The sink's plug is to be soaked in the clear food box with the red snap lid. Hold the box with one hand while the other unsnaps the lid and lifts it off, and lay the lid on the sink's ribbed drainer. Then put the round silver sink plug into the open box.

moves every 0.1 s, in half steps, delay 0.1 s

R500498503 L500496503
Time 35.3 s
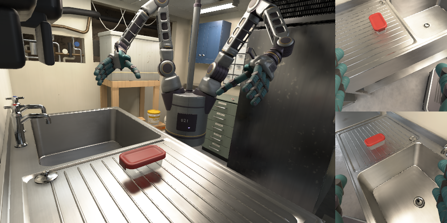C516 R427528526516552416401511488202t500381732i537616735m500616735r463616735e480396622 L580530461429565472474513596202t500620732i537383734m500383734r463383734e641407575

Li500497499r500497499
Li500483493r500483493
Li500472487r500472487
R501496501 L501498501i500463478r500463478
hold
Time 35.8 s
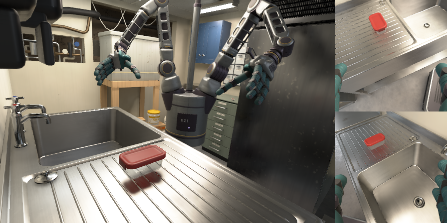C516 R427528526516552416401511488202t500381732i537616735m500616735r463616735e480396622 L580530461429565471474513596202t500620732i537361725m500383734r463361725e641407575

Li500481485r500481485
hold
hold
L499498501t500499500m500501500
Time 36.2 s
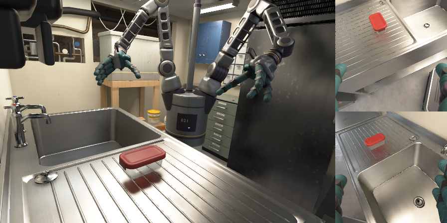C516 R428528526516553416401511488202t500381732i537616735m500616735r463616735e481396622 L580530461429565471474513596202t500620732i537337707m500383734r463337707e641407575

R503498491501500496500t500506500i500494500m500494500r500494500 L493502499t500494500m500506500
R505500477504500490500t500511500i500489500m500489500r500489500 L486506495501500499500t500489500m500512500
R507504457511500483500t500511500i500489500m500489500r500489500 L478512488503498494500t500489500m500512500
R510504443515500478500t500509499i500489499m500489499r500489499 L470516483504496493500t500490500m500511500
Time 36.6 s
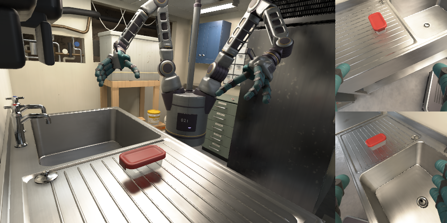C516 R428528523519554418402517488190t500389733i537607735m500607735r463607735e479396621 L579532460430565472474513596190t500611732i537336707m500393735r463336707e641407573

R513508430518500475500t500507499i500489499m500489499r500489499 L460522479504496493500t500493500m500511500
R519508419520502472500t500506500i500489500m500489500r500489500 L454528476503494491500t500494500m500511500
R521510410522502474500t500507500i500488500m500488500r500488500 L450530472501494490500t500494500m500511500
R524512404523502475500t500508500i500487500m500487500r500487500 L447530472501494490500t500493499m500511500
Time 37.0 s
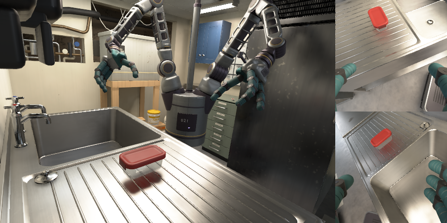C516 R432531507531561427408538492167t500398732i537594734m500594734r463594734e469398619 L570538454434570473471510595167t500602733i537336707m500407735r463336707e639408567

R527514402523504478500t500508500i500488500m500488500r500488500 L444530472501494490500t500492499m500511500
R531516400523504481500t500509499i500488500m500488500r500488500 L443532473500492489500t500492499m500511500
R535516401522504485500t500509499i500494500m500494500r500494500 L441532475498492490500t500491500m500504500
R537518403522506488500t500510500i500495500m500495500r500495500 L443532476496494493500t500491500m500505500
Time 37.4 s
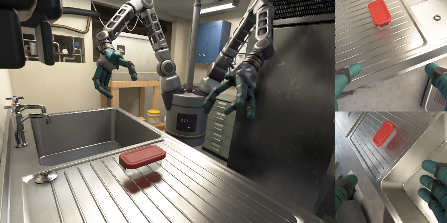C516 R439536485542568440416554503142t500408732i537578734m500578734r463578734e452404611 L558546448441576472468510594144t500593732i537336707m500420735r463336707e634410557

R539520403521508492500t500511500i500498500m500498500r500498500 L444532478494494495500t500491500m500504500
R542520402521508495500t500501500 L443532479493494496500t500490500
R542520408520508499500t500506500i500495500m500495500r500495500e448540432 L446530482493494496500t500501500m500503500
R540520414519510504500t500503500i500499500m500499500r500499500e462538429 L450530483493492499500t500502500m500501500
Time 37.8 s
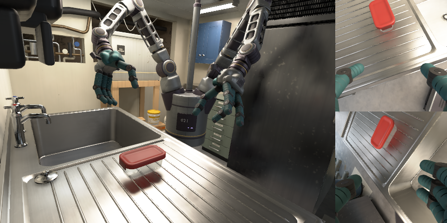C516 R447541465545576453420558517131t500416732i537576734m500576734r463576734e437413598 L545554442445577468465514593130t500583732i537336707m500424735r463336707e629413548

R540520420517512505500t500506500i500499500m500499500r500499500 L453526486493494502500t500498500
R542520424517512508500i500502500m500502500r500502500 L457526484494494503500t500494500
R542520427516512509500 L458526483495494506500i500500501m500506500r500500501
R542522429516514512500 L458528483495494506500t500489500i500507506m500516499r500507506
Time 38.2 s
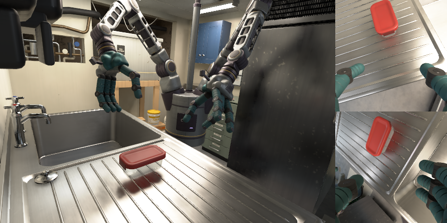C516 R455547448540584462421552532125t500421732i537574734m500574734r463574734e431420581 L534561438447576463461517590128t500581732i537336707m500425735r463336707e625417539

R542522432517514514500 L460526484496494507500t500498500i500499500m500499500r500499500
R543522431517514514500 L458524483495494509500
R540524431517516516500 L460526481496492510500t500502500
R542526429518518519500 L458530480498492511500
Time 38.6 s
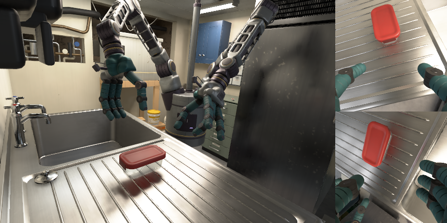C516 R464553433530591472421540547125t500422732i537575734m500575734r463575734e438425562 L525568433446573458456518588122t500577732i537336707m500427735r463336707e630427528

R546526428518520519500 L454532479498492511500
R549528425519522521500 L453534475498492514500
R546530425519524523500e590556384 L453534475498492514500
R545530429519522523500 L458532474499492513500
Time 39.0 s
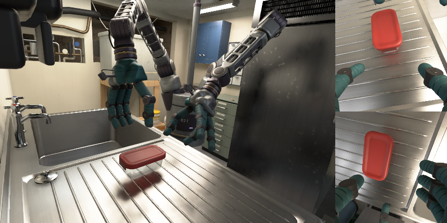C516 R473559417516598484426522563125t500422732i537575734m500575734r463575734e452433539 L514576428444569455449514585124t500578732i537336706m500425735r463336706e637443515

R538526439515520522500 L461526480499494513500
R531522450512518519500 L470520485500494511500
R523516464508514515500 L478514491497496509500
R516510477503510511500 L487508493497496506500
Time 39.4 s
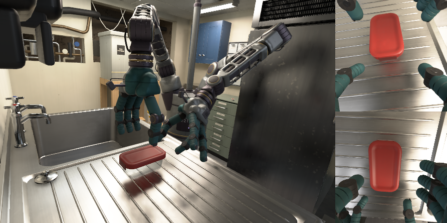C516 R480565405501600497435503576125t500422732i537575734m500575734r463575734e470447518 L506582423441566453445510583124t500578732i537336706m500425735r463336706e640460505

R505504491 L494502497
hold
hold
L500498503
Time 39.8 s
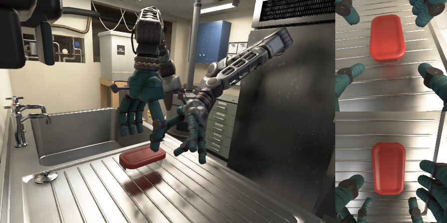C516 R482567403497600498437500578125t500422732i537575734m500575734r463575734e477452513 L505583422441564451443510582124t500578732i537336706m500425735r463336706e642465503

R499496501500500500500
hold
L500496503
L499496504
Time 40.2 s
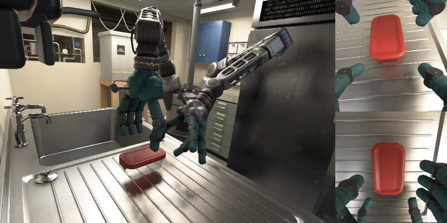C516 R482567402497600498437500578125t500422732i537575734m500575734r463575734e476452514 L505583422441564451444510582124t500578732i537336706m500425735r463336706e642466503

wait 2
L500496503
Ri500499500m500499500r500499500 Lt500499500
R499504499t500505500i500495500m500495500r500495500 L494500497t500494500m500506500
R497514494 L485510486t500499500m500501500
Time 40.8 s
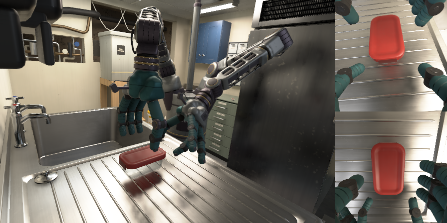C516 R482567402497600498437500578125t500422732i537575734m500575734r463575734e476452514 L505583422441564451444510582124t500578732i537336706m500425735r463336706e642466503

R494530489i500495500m500495500r500495500 L472522474t500495500i500504503m500508500r500504503
R494546486t500499500i500499500m500499500r500499500 L459530462501500501500t500500499i500500501m500502500r500500501e452538466
R495550490500502500500t500505500i500497500m500497500r500497500 L454530462t500496500i500499499m500505500r500499499e447536466
R496542496t500502500i500499500m500499500r500499500 L459524464499500499500t500496500m500504500e448532470
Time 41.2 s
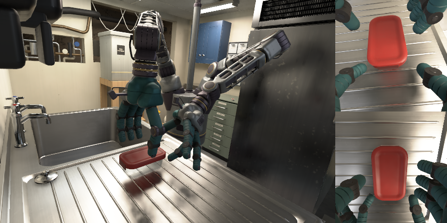C516 R481573400497600498437500578116t500426732i537570734m500570734r463570734e477457510 L499588417440564452444509582114t500574732i537338708m500431735r463338708e636470499

R500530500t500504500i500497500m500497500r500497500 L467512474t500495500e458526477
R502522504t500501500i500500501m500500501r500500501 L475506482t500495500
R502514504i500500501m500500501r500500501 L486502492t500494500i500503503m500510499r500503503
Ri500501500m500501500r500501500 L497500497t500487499i500509508m500521497r500509508
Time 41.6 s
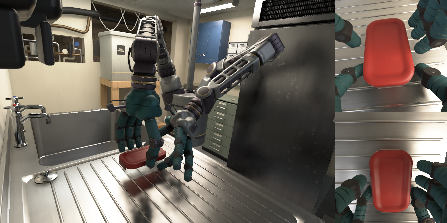C516 R480582399497600498438499578111t500429732i537568735m500568735r463568735e477461508 L492592410440565453444509583107t500569732i537336706m500434735r463336706e627474494

Lt500499500i500499500m500499500r500499500
Lt500503500m500491501
L500496503
hold
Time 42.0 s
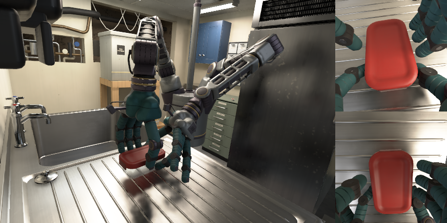C516 R480582399497600498438500578112t500428732i537569735m500569735r463569735e477461508 L491593410440564452444509582096t500564732i537338708m500440734r463338708e627475494

hold
R502494504
L502494504
R502494504
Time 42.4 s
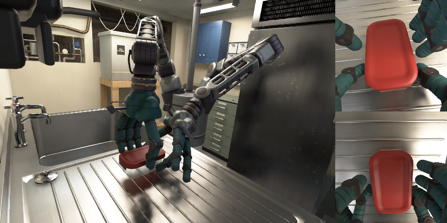C516 R480582399497600498438500578112t500428732i537569735m500569735r463569735e477461508 L491593410440564452444509582103t500567732i537336706m500436735r463336706e627476494

L501496501
hold
Rt500503500i500497500m500497500r500497500 Lt500497500m500503500
Rt500508500i500492500m500492500r500492500 L500496503t500491500m500508500
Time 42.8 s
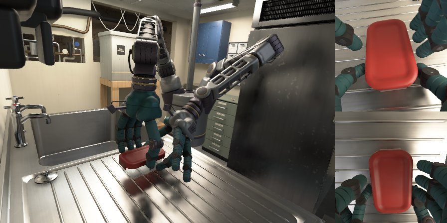C516 R480582399497600498438500578112t500429732i537569735m500569735r463569735e477461508 L491593410440564452444509582103t500567732i537336706m500436735r463336706e627475494

Rt500512500i500488500m500488500r500488500 Lt500488500m500512500
Rt500512500i500488500m500488500r500488500 Lt500488500m500512500
Rt500502500i500499500m500499500r500499500 Lt500488500m500512500
Rt500508499i500499500m500498500r500497500 Lt500499500m500502500
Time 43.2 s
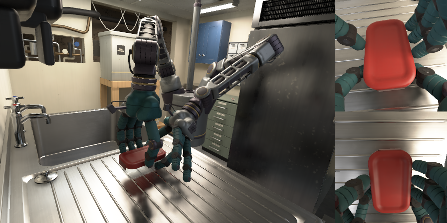C516 R480582399497600498438500578094t500437732i537558735m500559735r463560735e477461508 L491593410440564452444509582080t500555732i537336706m500447735r463336706e627475494

R501496501t500515498i500495499m500494499r500494499 Lt500496499i500505505m500509498r500505505
Rt500518497i500492499m500491499r500491499 Lt500491498i500510508m500518496r500510508
Rt500518497i500489498m500488498r500488498 Lt500485497i500510508m500526494r500510508
Rt500518497r500487498 Li500513510m500524494r500513510
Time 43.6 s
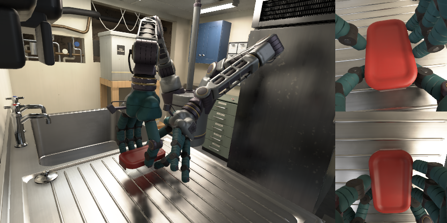C516 R480582399497600498437500578092t500439732i537559735m500560735r463561735e477461508 L491593409440564452444509582073t500552731i537344714m500451734r463344714e627475494

Ri500489499 Lt500482496i500506505m500528493r500506505
Ri500490499m500489499 Li500503502r500503502
Li500501500r500501500
R501494501
